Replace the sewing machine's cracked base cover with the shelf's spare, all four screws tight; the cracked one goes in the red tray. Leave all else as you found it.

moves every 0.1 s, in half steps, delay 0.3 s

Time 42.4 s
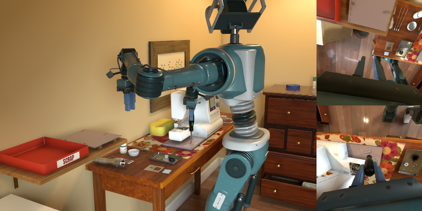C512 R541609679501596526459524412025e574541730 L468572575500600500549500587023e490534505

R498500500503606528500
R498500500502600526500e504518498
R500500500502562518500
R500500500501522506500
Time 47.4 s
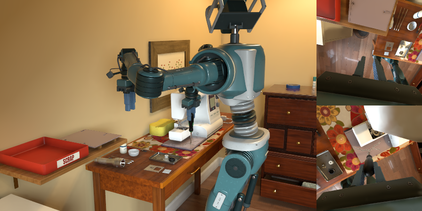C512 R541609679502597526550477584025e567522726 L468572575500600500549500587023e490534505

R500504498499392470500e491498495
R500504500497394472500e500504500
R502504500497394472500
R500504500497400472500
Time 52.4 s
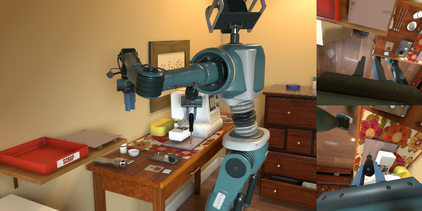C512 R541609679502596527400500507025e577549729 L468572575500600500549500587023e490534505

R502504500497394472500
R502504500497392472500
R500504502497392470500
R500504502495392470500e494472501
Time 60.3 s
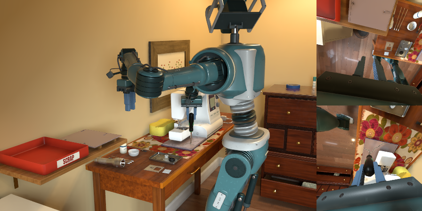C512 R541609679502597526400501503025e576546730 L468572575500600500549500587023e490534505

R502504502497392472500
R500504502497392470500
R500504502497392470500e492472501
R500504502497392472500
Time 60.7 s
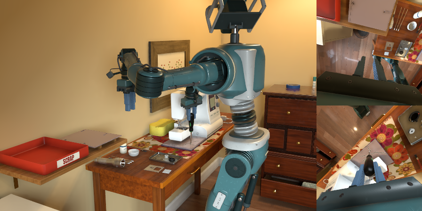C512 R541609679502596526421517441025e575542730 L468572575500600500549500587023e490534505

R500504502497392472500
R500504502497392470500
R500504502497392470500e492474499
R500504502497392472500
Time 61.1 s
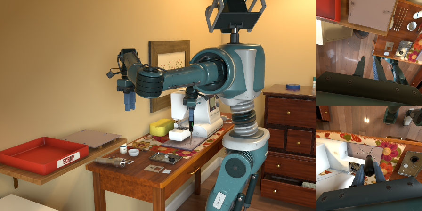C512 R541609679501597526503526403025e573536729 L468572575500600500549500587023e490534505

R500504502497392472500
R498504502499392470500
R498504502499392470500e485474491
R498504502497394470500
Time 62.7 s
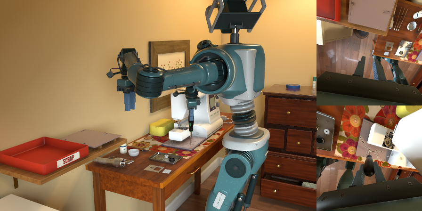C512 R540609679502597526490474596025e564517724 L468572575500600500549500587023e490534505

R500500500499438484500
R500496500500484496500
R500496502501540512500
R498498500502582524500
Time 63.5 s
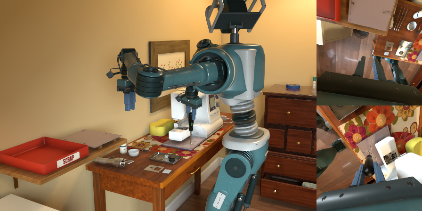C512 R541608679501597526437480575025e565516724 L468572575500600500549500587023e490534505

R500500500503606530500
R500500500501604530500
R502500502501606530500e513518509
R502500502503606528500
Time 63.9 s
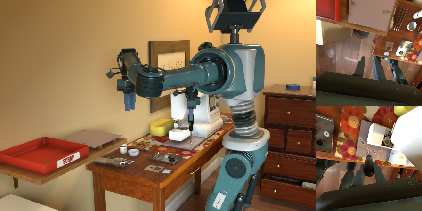C512 R540608679502597526525474593025e567522726 L468572575500600500549500587023e490534505

R500500500503606528500
R500500500501606530500
R502500500501606530500e511520505
R502500500503606528500
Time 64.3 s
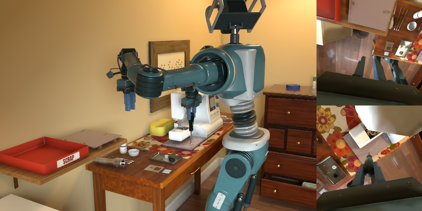C512 R541608680502597526588486545025e569527728 L468572575500600500549500587023e490534505

R502500500503606528500
R500500500503606530500
R500500498503606530500e506520503
R502500498501606530500e506514501
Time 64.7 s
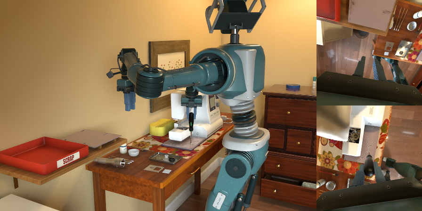C512 R541608680502597526594507468025e572532729 L468572575500600500549500587023e490534505

R502500498501606530500e504506502
R500500500503606528500
R500500500503606528500
R500500498501606528500
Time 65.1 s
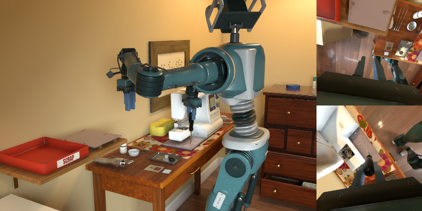C512 R541608679501597526539524411025e573535730 L468572575500600500549500587023e490534505

R500500498501606530500e506518499
R500500498503606530500
R500500500503606528500
R498500500503606528500
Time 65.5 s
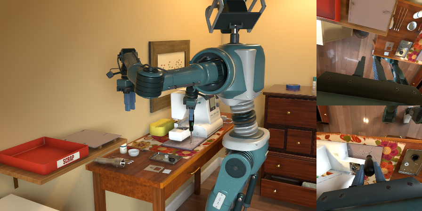C512 R541608679501597525459524412025e575540730 L468572575500600500549500587023e490534505

R498500500503606528500e506522499
R498500498503598528500
R500500500502562518500
hold
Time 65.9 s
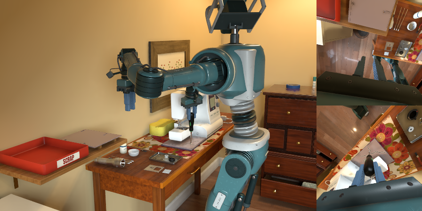C512 R541608679501597526409512461025e576544730 L468572575500600500549500587023e490534505

hold
hold
R500500498
hold
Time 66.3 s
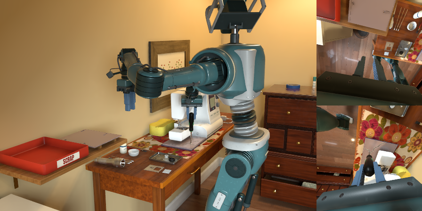C512 R541609679501596526400499507025e577547730 L468572575500600500549500587023e490534505

R500504498
R500506500
hold
R500504502
hold
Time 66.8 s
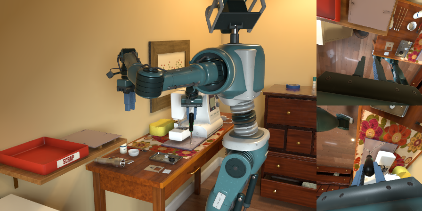C512 R541609679501596526400499507025e576548729 L468572575500600500549500587023e490534505

R500504502498502500500
hold
R500504500500492498500
R500504500499454488500
R500504500498416476500e494478505
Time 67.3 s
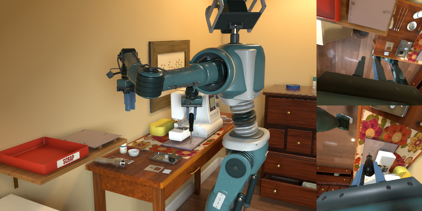C512 R541609679501597526400499508025e577547729 L468572575500600500549500587023e490534505

R500504502497398472500
R502504502497394472500
R502504502497392472500e494474501
R500504502497392470500
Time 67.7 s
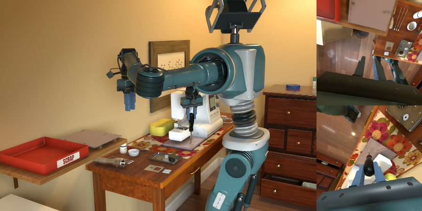C512 R541609679502596526406511466025e575545729 L468572575500600500549500587023e490534505

R500504502497392470500
R500504502497392470500
R500504502497392472500e492476497
R500504502497394472500
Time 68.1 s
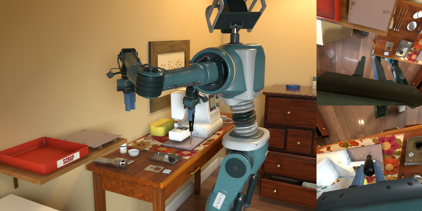C512 R541609679502596526473526407025e573539729 L468572575500600500549500587023e490534505

R498504502497394470500
R498504502497392470500e492476497
R500504502497392470500
R498504502497392472500
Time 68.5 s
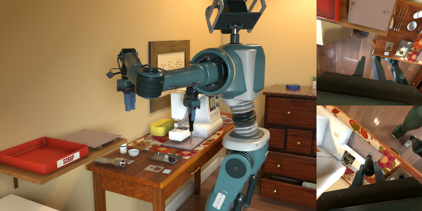C512 R541609679502596526552522417025e571534729 L468572575500600500549500587023e490534505

R498504502497394470500
R498504502497394470500e489474493
R498504502497392472500
R500504502497392472500
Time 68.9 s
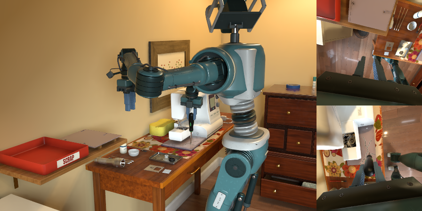C512 R541609679502596526598503481025e569529728 L468572575500600500549500587023e490534505

R498504502497392472500
R498504500497392470500e487478489
R498504500499394472500
R500504500497394472500
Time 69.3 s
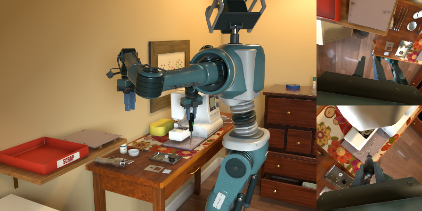C512 R541609680501597526586486549025e568525727 L468572575500600500549500587023e490534505

R500504500497392472500e489476489
R500504500497392470500
R498504500497392470500e498502498
R500504500497394472500
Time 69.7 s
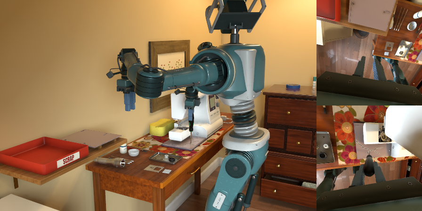C512 R541609679502597526521474594025e566520725 L468572575500600500549500587023e490534505

R500504500497394472500
R500504500498400474500
R500500500499436484500
R500496500500484496500
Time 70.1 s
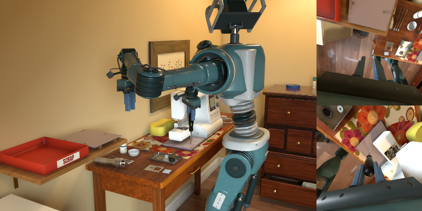C512 R541609679502597526442480579025e565517724 L468572575500600500549500587023e490534505

R500496500501540512500
R498498502502582524500
R500500502503602528500
R500500500501606528500
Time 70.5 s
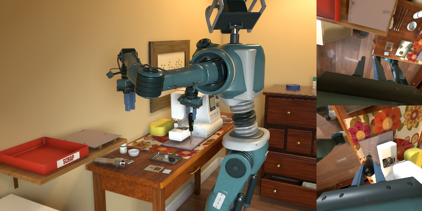C512 R541608679502597526424484563025e564515723 L468572575500600500549500587023e490534505

R500500500501606530500e509518507
R500498502503606530500
R500498502503606528500
R500500500501606528500
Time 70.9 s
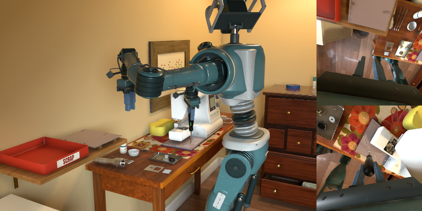C512 R540608679501597526494474596025e566520725 L468572575500600500549500587023e490534505

R500500500501606530500
R500500500503606530500e507518505
R502500500503606528500
R502500500503606528500
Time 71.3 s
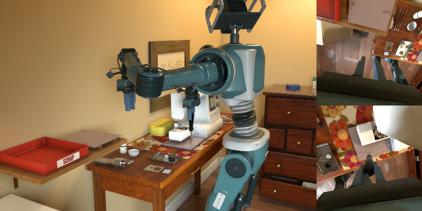C512 R540608680502597526562479576025e568524727 L468572575500600500549500587023e490534505

R502500500501606530500
R502500500503604530500e509520505
R502500500503606528500
R500500498503606528500
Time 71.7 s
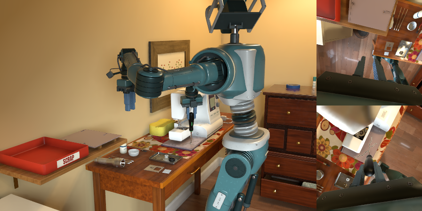C512 R541608680501597526600499497025e571530729 L468572575500600500549500587023e490534505

R500500498501606530500e508518503
R500500500503606530500e504506504
R500500500503606530500
R500500498503606528500e504518502
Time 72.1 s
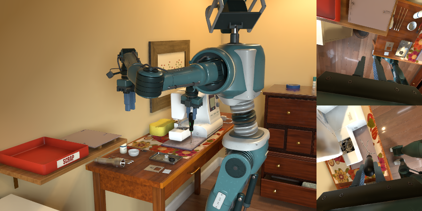C512 R541608679502597526573516434025e572534729 L468572575500600500549500587023e490534505

R502500498501606528500
R500500498503606530500
R500500498503606530500e504520500
R500500498503606528500
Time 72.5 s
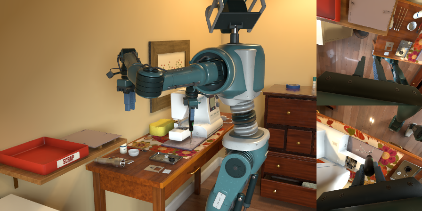C512 R541608679502597526489526404025e574538730 L468572575500600500549500587023e490534505

R500500498501606528500
R500500500503606528500e506522499
R500500500503606528500
R498500500503598528500
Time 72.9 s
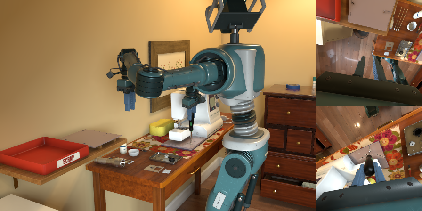C512 R541608679502597526426518436025e574542730 L468572575500600500549500587023e490534505

R498504500502562518500
R500508502
hold
hold
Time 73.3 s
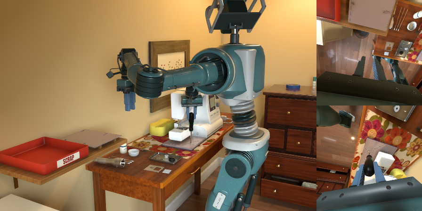C512 R541608679501597526400500503025e576547729 L468572575500600500549500587023e490534505

hold
R500504500499456488500e496486502
R500504500498412476500
R500504500497394470500
R502504502497392470500e494476503
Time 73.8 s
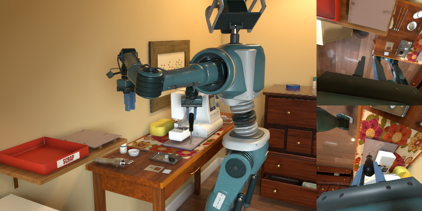C512 R541609679501596526400500507025e577548729 L468572575500600500549500587023e490534505

R502504502497390470500
R502504502497390470500
R500504502497392470500e494474503
R500504502497392470500
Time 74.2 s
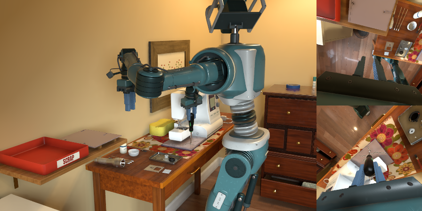C512 R541609679502596527428520433025e574542730 L468572575500600500549500587023e490534505

R500504502497392470500
R500504502497392470500e492472499
R500504502497392470500
R500504502497392470500
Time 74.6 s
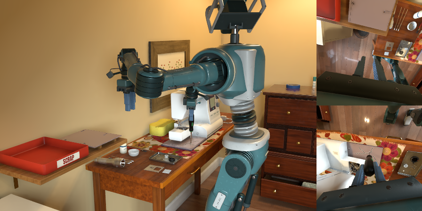C512 R541609679502596527503527404025e572537729 L468572575500600500549500587023e490534505

R498504502497392470500
R498504504497392470500
R498504502497392470500e492472497
R500504502497392470500
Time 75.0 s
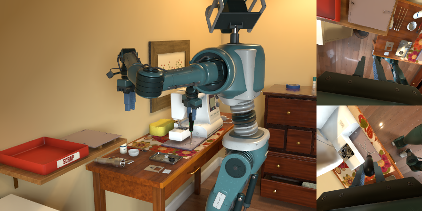C512 R541609679502596527576516437025e570531729 L468572575500600500549500587023e490534505

R500504502497392470500
R498504502497392470500
R498504502497392470500e489478491
R500504500497392470500
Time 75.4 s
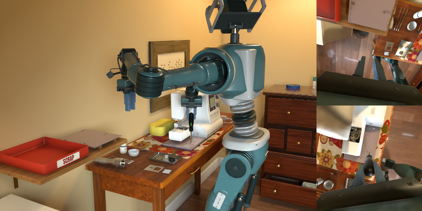C512 R541609679502596526600498501025e569527728 L468572575500600500549500587023e490534505

R500504500497392472500
R500504500497392472500e489476489
R500504500497392470500
R498504500497392470500
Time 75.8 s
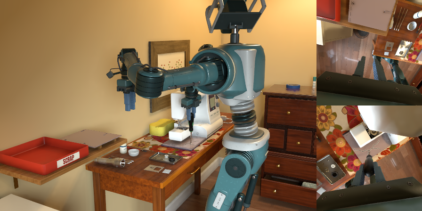C512 R541609679502596526559478578025e567521726 L468572575500600500549500587023e490534505

R500504500497392470500e496494496
R500504500497392472500e500504500
R502504500497392472500
R500504502497398472500
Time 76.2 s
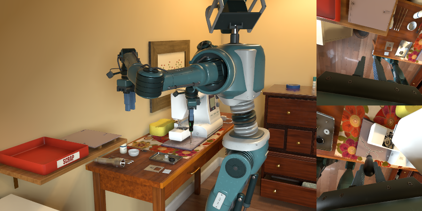C512 R540609679502597526480475595025e564517724 L468572575500600500549500587023e490534505

R500500502498436482500
R500496502500484496500
R500496502501538512500
R500498500502582524500
